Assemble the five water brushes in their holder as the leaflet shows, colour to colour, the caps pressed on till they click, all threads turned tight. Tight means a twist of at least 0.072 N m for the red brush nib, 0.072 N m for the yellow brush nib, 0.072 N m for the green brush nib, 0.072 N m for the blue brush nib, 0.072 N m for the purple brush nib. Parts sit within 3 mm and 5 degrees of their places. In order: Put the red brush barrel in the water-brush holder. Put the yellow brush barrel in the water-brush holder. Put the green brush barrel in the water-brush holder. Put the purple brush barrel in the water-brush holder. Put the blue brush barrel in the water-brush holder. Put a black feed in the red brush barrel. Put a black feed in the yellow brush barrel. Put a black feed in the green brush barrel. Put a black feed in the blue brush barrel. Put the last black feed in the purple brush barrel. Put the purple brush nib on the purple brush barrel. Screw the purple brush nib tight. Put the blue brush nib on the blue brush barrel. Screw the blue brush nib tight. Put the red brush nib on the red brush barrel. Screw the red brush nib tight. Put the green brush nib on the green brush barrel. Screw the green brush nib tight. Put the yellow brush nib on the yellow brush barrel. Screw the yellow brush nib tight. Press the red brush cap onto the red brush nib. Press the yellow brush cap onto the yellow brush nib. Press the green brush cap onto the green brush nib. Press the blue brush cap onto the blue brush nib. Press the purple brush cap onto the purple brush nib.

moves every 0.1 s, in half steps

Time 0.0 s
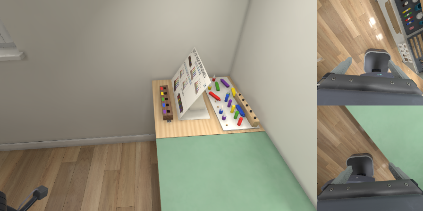C543 R490654221500600500586500449110e474581146 L414656274500600500585500448110e350581232

R499498498 L499498498500500500460
L490492492500502500460
L475482482500504500460
L447478467500506500500
L419484449500508500460
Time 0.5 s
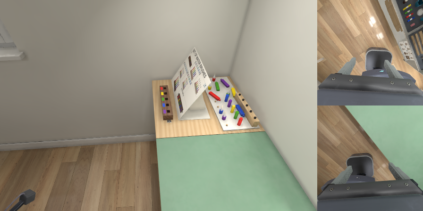C543 R490654221500600500586500449110e474581146 L407653270500600500584500445079e345581227

L403492438502502499460
L396496430503494498469
L396496426503490498500
L403494423500492500500
L421498433497496502500
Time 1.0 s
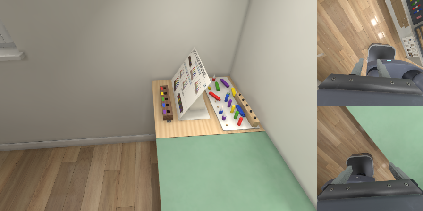C543 R490654221500600500586500449110e474581146 L381652251502600502586500449041e320586204

L443504448495500503500
L466506467495502503500
L487504487
hold
hold
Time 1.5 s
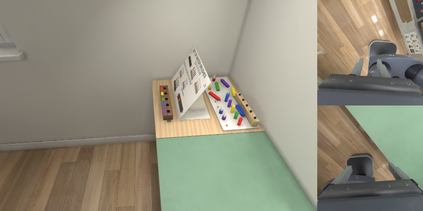C543 R490654221500600500586500449110e474581146 L375653246500600500585500448041e314590197

hold
R499496498 L499496498
R499490498e500490500 L499488498e499490503
R499478498e500478500 L499478498e499476503
R500468500e500466500 L500468500e501464502
R500458500e500460500 L500458500e503458501
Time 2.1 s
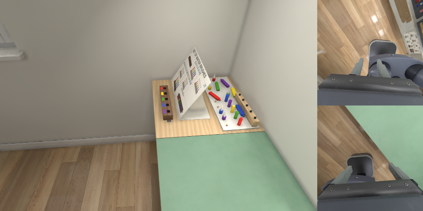C543 R490650221500600500586500449110e474577146 L375648246500600500585500448041e314585197

R499452498e499458498 L499450498e501458502
R499446498e499458498 L499446498e500458500
R499450498e499458498 L499450498e500458500
R499456498e500458500 L499456498e501458502
R499458498e500458500 L499458498e501456502
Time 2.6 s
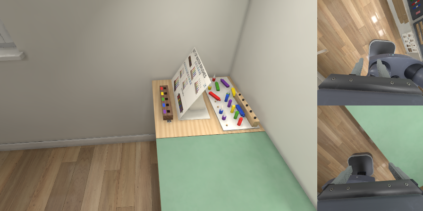C543 R490638221500600500586500449110e474566146 L375637246500600500585500448041e314574197

R500456500e500458500 L499458498e501456502
R502458499e500456500 L499458498e501456502
R501458497e500456500 L499458498e501456502
R499456498e500456500 L499456498e503456501
R499452498e500456500 L499454498e503456501
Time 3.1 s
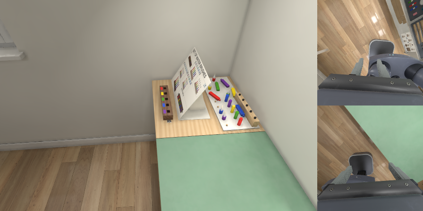C543 R490626221500600500586500449110e474554146 L375624246500600500585500448041e314563197

R499454498e500456500 L499454498e501456502
R499456498e500458500 L499456498e501456502
R499456498e500456500 L499456498e501456502
R499456498e500456500 L499456498e501456502
R499456498e500456500 L499456498e503456501
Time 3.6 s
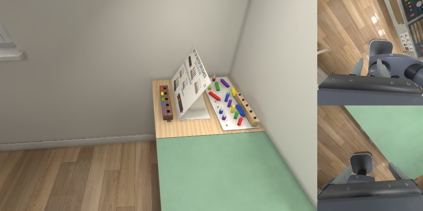C543 R490614221500600500586500449110e474542146 L375612246500600500585500448041e314551197

R499458498e500456500 L500456500e503456501
R499456498e500456500 L500456500e501456502
R499458498e500458500 L499458498e501458502
R500460500e500458500 L499460498e500456500
R502468499e501458502 L501468497e503456501
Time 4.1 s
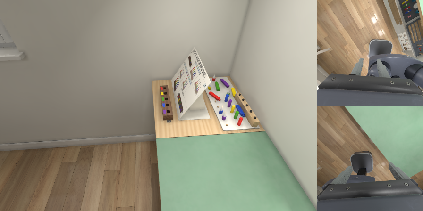C543 R490603222500600500586500449110e474531146 L375601246500600500585500448041e314539197

R501478497e501470502 L499480498e501468502
Re500486500 L499490498e501486502
hold
hold
hold
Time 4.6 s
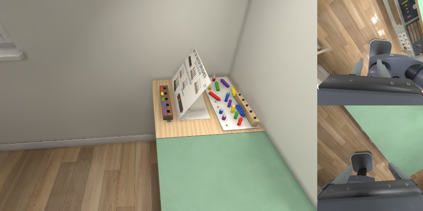C543 R490600221500600500586500449110e474527146 L375599246500600500585500448041e314535197

hold
B502501500
B505502501
B510503502
B515504504
B520506505
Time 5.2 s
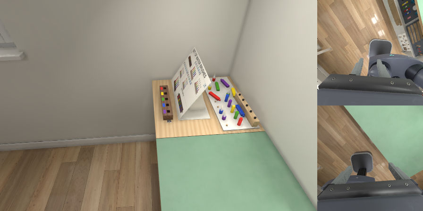C543 R490600224500600500586500449110e475527151 L375598248500600500586500448041e315535200

B524507505
B529509506
B532510507
B537511509
B541512509
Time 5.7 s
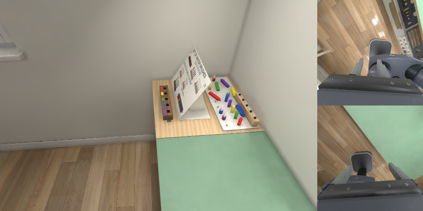C543 R493600241500600500587500451110e479527168 L377599263500600500587500450041e318535214

B545514510
B548515511
R498498501 B552516512
B555517512
B558518513
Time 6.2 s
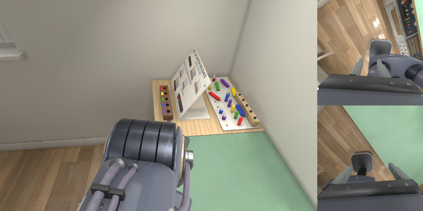C543 R496600275500600500589500455110e485527199 L380598291500600500589500454041e322535238

B561519514
B564520515
B565520515
B568521515
B568521515
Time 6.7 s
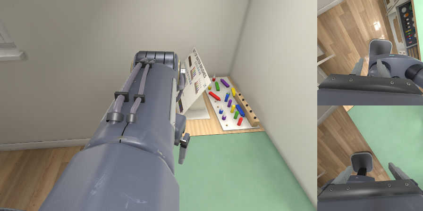C543 R498600315500600500592500460110e492527239 L381599325500600500591500459041e327535269

B570522516
B572522516
B574523516
B573523516
B573523517
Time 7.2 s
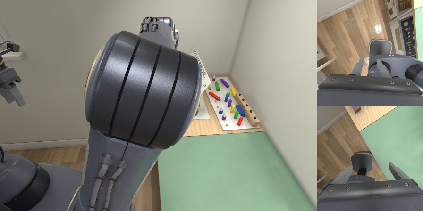C543 R498600356500600500594500465110e496527284 L381598359500600500593500464041e329535304

B572522517
B572523517
B572523516
B570522515
B572522516
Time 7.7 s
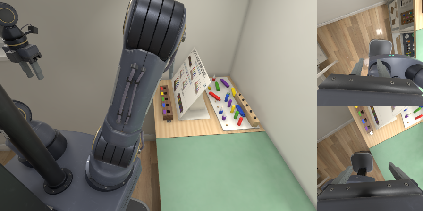C543 R495600405500600500596500471110e498527328 L377599400500600500595500470041e330535338

B570522516
B566520515
B565520515
B562519514
B559519513
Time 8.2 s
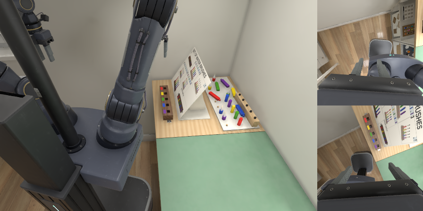C543 R490600447500600500597500476110e497527370 L373599436500600500597500476041e329535370

B558518513
B554517513
B551515512
B547514510
B542513509
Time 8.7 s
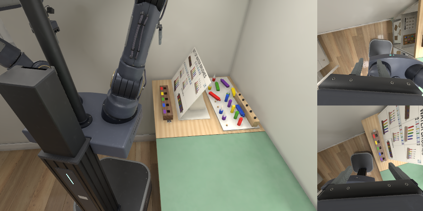C543 R484600480500600500598500481110e495527403 L368599463500600500598500480041e327535396

B539512509
B535511508
B531509507
B527508506
B522507505
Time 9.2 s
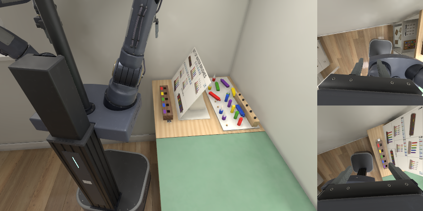C543 R480600500500600500599500484110e492527424 L364599481500600500599500483041e325535412

B519506504
B514504503
B509502502
hold
hold
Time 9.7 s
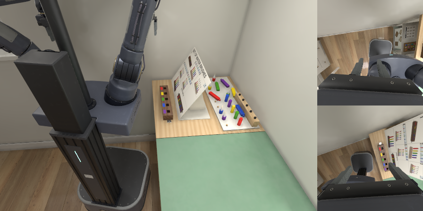C543 R478600508500600500599500485110e491527432 L362599487500600500599500484041e324535418

hold
hold
hold
E495501
E477506
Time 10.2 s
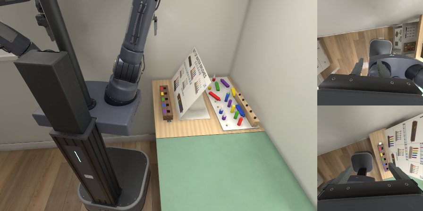C543 R478600507500600500599500485110e491527432 L362599487500600500599500484041e324535418

E448514
E413524
E383532
E361538
E353540
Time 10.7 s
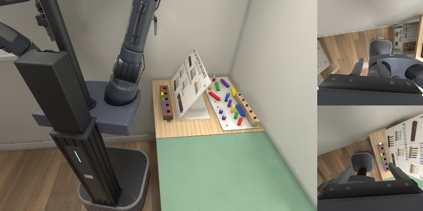C543 R478600507500600500599500485110e491527432 L362598487500600500599500484041e324535418

E357539
E374535
E403527
E438517
hold
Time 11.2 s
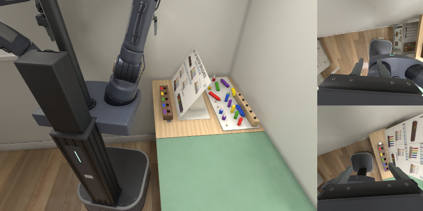C543 R478600507500600500599500485110e491527432 L362598487500600500599500484041e324535418

hold
hold
hold
hold
hold
R518488495506502500460
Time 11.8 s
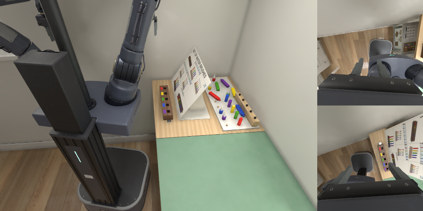C543 R478600507500600500599500485110e491527432 L362598487500600500599500484041e324535418

R541478493513502498460
R574478488520500495460
R601486481524496496500
R620494472526488497460
R622498466521480498460
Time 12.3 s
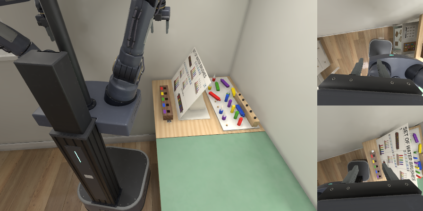C543 R503596503501598520599501490070e491527416 L362598486500600500599500484041e324535418

R621498462520476497466
R617498461517472499500
R618500459515468500500
R614502460513468499500
R610504459511468499500
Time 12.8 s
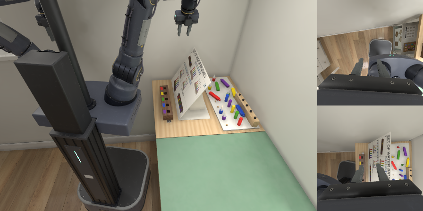C543 R534596493494594533599501516037e489527412 L362598486500600500599500484041e324535418

R608506458510466501500
R608516458510466501500
R610526459510468501500
R609542461508470502500
R602556465508474502500
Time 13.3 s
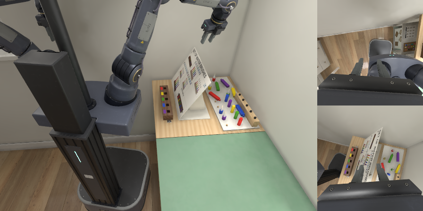C543 R563603482481591537590501543037e499530434 L362598486500600500599500484041e324535418

R592572468506478502500
R586586469506482502500
R571596477504488499500
R562606480502492499500
R552614486
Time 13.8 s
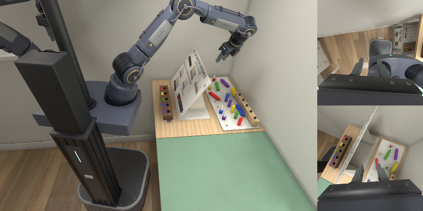C543 R583629476475589538584500555037e522550448 L363598486500600500599500484041e324535418

R545618490
R535620493499502498500
R530620498497504497500
R524620503e537578517
R520626504499504498500e537586517
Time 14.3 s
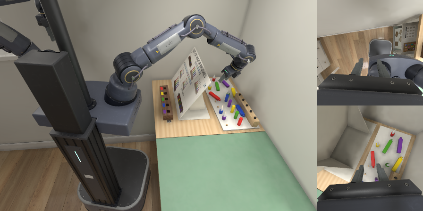C543 R592662475476590537585501553037e535571451 L363598486500600500599500484041e324535418

R514622508499504498500
R506612514
R499592516499502498500
R494564515
R495530509
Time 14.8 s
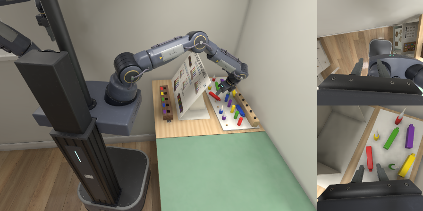C543 R593685478478591536586500552037e541589454 L363598487500600500599500484041e324535418

hold
hold
hold
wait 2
R496494499
hold
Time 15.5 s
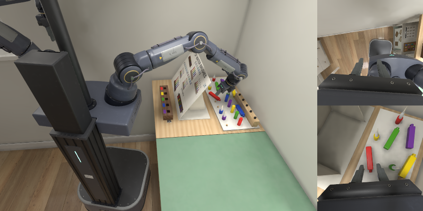C543 R593686479478591536586500552037e541589454 L363598486500600500599500484041e324535418

hold
hold
R496512501
R493528502500498500500
R491536508
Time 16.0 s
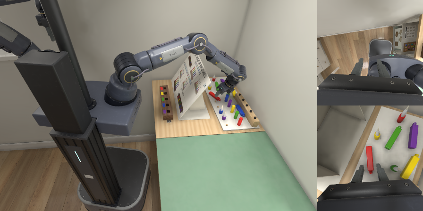C543 R592690479478591536585500552037e541591454 L363598486500600500599500484041e324535418

R490536512
R490530512
R491524510500500500478
R494514507
hold
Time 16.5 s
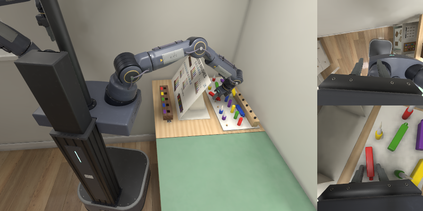C543 R591697482477591536585501552037e542596455 L363598487500600500599500484041e324535418

R498500499
hold
hold
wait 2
R498476499500500500490
R498448499e492462506
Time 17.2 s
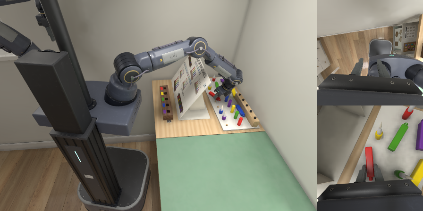C543 R591695482477591536585500552021e541595455 L363598487500600500599500484041e324535418

R496416499e483436508
R494394498e478422504
R495378496499498498500e473412499
R491370495497496497500e469412499
R487368494496494499500e464416496
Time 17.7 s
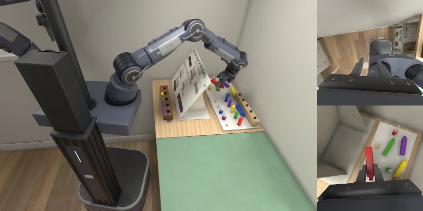C543 R590668482479591535585499553021e535574456 L363598486500600500599500484041e324535418

R481370494494492498500e459420497
R476374491491490495500e451420496
R466376488488486492500
R452378484483480487500
R440390483478476483500
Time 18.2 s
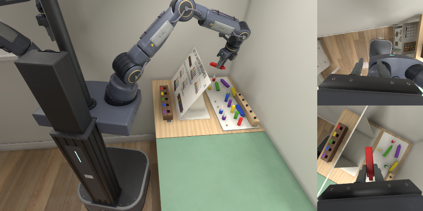C543 R583634479482596523578499563021e520551454 L363598487500600500599500484041e324535418

R431406488473478478500
R428426496470482473500
R430450505470486473500
R438478513472494473500
R435506525469500470500e438472499
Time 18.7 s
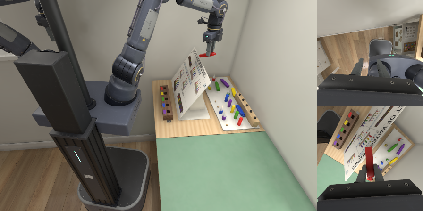C543 R565618479503600498569500573021e498532447 L362598486500600500599500484041e324535418

R424524534465500463500e436480521
R412534539462490458500e429486536
R404538539463478456500e421494552
R398542537465464455500e403500564
R398542537471456454500e385510569
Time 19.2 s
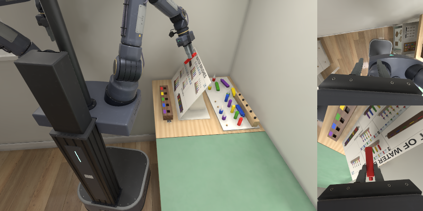C543 R542627488542586471557500582021e478529457 L363598487500600500599500484041e324535418

R398542537476450454500e364522569
R398546537480444455500e341540569
R405554535487444459500
R411566533493448460500
R426582527495458467500
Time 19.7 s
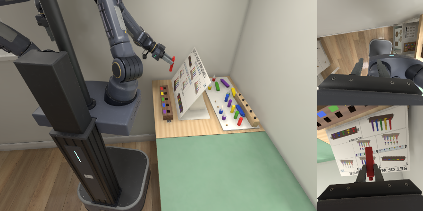C543 R519639497580559487516500599021e435544475 L362598487500600500599500484041e324535418

R444594519499468475500
R463610512501478484500
R477610506501486490500
R489596503
R496568501500498500500
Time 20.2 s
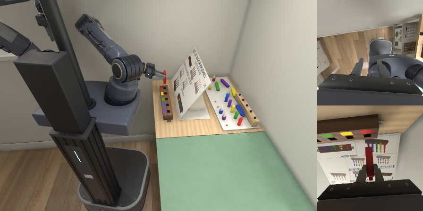C543 R506668502591542506493500600021e408581485 L362599487500600500599500484041e324535418

R501536498
hold
R501500498
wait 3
R502500499
R504500499
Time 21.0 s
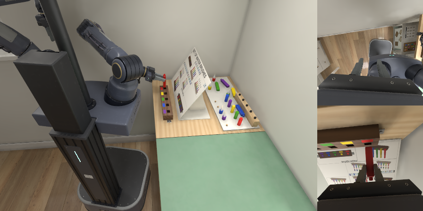C543 R506672502590542506493500600021e407586486 L362599487500600500599500484041e324535418

hold
hold
hold
R502508494
R502518492501498498500e485534496
